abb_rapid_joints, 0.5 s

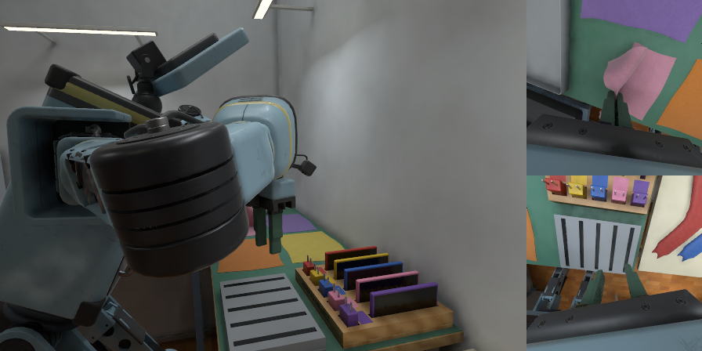R joints 113 67 -75 137 -82 99 -130, 349 -270 982, 0 0 -100, 36 -93 0, 37. L joints -10 120 22 134 87 -74 62, 358 380 913, -1 27 -96, 1 -96 -27, 2. Torso joints 406. Base. Camera 242 -774 1176, 20 97 -13, 98 -20 -3
T_ROB_R: MoveAbsJ [113.2,66.9,-74.7,137.3,-82.0,99.0,-130.0], vmax, fine, tool0;
T_ROB_R: g_MoveTo 36.5;
T_ROB_L: MoveAbsJ [-10.0,119.6,21.7,134.1,86.8,-74.4,61.5], vmax, fine, tool0;
T_ROB_L: g_MoveTo 2.4;
Set_torso [406.4];
Set_base [0.0,0.0,0.0];

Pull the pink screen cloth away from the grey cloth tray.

T_ROB_R: MoveAbsJ [113.2,67.0,-74.7,137.3,-82.0,98.9,-130.1], vmax, fine, tool0;
T_ROB_L: MoveAbsJ [-10.4,120.5,22.3,134.4,87.1,-74.2,62.1], vmax, fine, tool0;
T_ROB_L: g_MoveTo 0.0;
Set_base [-0.1,-0.1,0.0];
